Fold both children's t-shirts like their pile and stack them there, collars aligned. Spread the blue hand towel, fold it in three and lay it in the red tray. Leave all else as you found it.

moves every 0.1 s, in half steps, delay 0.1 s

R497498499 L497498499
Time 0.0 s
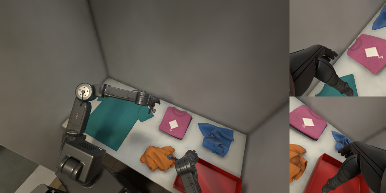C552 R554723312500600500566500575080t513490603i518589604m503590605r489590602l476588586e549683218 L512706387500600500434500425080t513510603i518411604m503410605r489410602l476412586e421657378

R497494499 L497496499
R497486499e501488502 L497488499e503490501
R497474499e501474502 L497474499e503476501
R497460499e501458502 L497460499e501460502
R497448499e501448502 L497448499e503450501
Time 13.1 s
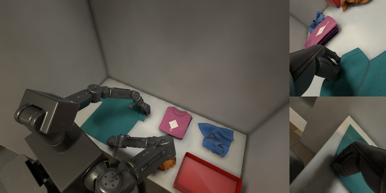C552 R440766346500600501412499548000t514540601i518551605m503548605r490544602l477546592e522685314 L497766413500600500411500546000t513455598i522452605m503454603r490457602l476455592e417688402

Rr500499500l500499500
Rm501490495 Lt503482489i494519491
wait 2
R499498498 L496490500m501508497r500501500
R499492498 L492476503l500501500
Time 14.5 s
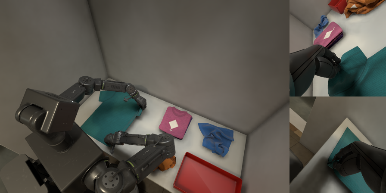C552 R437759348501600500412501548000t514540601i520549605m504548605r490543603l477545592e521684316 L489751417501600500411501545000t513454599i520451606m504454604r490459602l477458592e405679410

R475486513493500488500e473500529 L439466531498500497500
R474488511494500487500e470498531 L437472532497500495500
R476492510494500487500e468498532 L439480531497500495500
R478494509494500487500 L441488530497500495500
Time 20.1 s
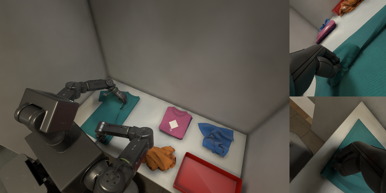C552 R423764356530594484418534545000t514540601i520549605m504548605r490543603l477545592e497694329 L451764440515599492412517545000t513454599i520451606m504454605r490459602l477458592e382688408

R501498497506500510500t500498500i497495498m499499499r500505500l500505500e516524476 Lt500515505i498501499m500497500r500493500l499492500
R502496496507500512500t499486503i498504500m499505500r500508499l500509500e518524472 L500498496501500502500t500523506i498495499m500491501r500490500l500491500
R501496494507500512500t499489504i499501500m500502500r500506499l500505500 Lt500523507i497500499m500494501r500496500l500495500
R502498496507500512500t500484503i499507500m500507500r500508500l500508500 L500498496502500503500t500524504i498495499m501491501r500493500l501492500
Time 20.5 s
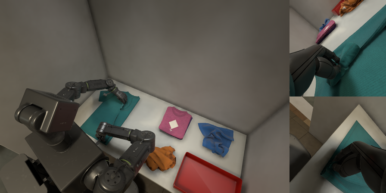C552 R423764356525596487416528546001t513535602i518549605m503549605r490547602l477549592e500697325 L450764440515599493412517545000t513462601i519448606m503451605r489451602l476450592e382688408

R501498497507500512500t500495501i500502500m500502500r500503500l500503500 L501498497502500503500t500506501i500498500m501497500r500497500l500496500
R501498497507500512500t500493500i500506500m500507500r500507500l500507500 L501498497503500505500t500504499i501494500m500494500r500493500l500492500
R501498497506500513500t500500499i500501500m500501500r500502500l500501500 L501498497503500505500t500498499i501498500m500499500r500497500l500497500
R501500497507500515500t500496500i500505500m500505500r500506500l500505500 L501498497503500505500t500502499i500495500m500496500r500494500l500494500
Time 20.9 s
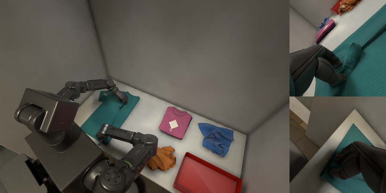C552 R423764356518598491414520547019t513523605i518554606m503555605r490554602l477556592e503699322 L450764439513599494412515545023t513480605i517445605m504444605r489445602l477443592e382687408

R499498498508500514500t500499500i500501500m500501500r500501500l500502500 L499498498503500505500t500501500i500497500m500498500r500497500l500498500
R494498501508500514500t500496500i500504500m500504500r500504500l500504500 L491496501505500508500t500504500i500496500m500496500r500496500l500496500
R483498506508500514500t500499500i500501500m500501500r500501500l500502500 L483496506505498511500
R467500516510500515500t500497500i500503500m500503500r500503500l500503500 L466494517506494513500t500503500i500497500m500497500r500497500l500497500
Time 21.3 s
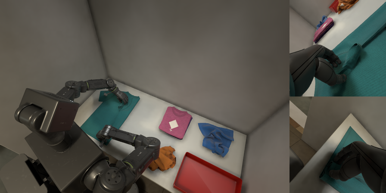C552 R423764356511599494413512548024t513521605i518558606m503558605r490558602l477560592e505701318 L450764440510599495412511545028t513481604i518440605m503440605r489440602l477438592e381686409

R455500523510500515500t500499500m500501500r500501500 L451494524507492515500t500502500m500498500l500498500
R452498525t500498500m500502500r500502500 L449490525506490513500i500498500
R457492522504502507500i500501500l500501500 L459484521504488510500t500502500i500498500m500498500r500498500l500498500
R469482519502504503500e472516504 L469476515502484503500
